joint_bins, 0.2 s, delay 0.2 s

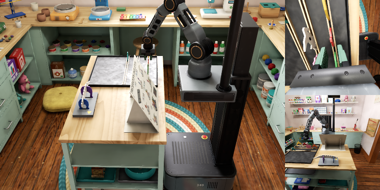R joints 40 36 114 -35 23 -97, 369 -311 886, 0 -30 -95, -100 2 0, 30. Torso joints 536. Base. Camera 362 1639 1879, 2 -83 -56, -100 -2 -1

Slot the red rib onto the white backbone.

128 131 127 125 126 131 80 128 128 128 128
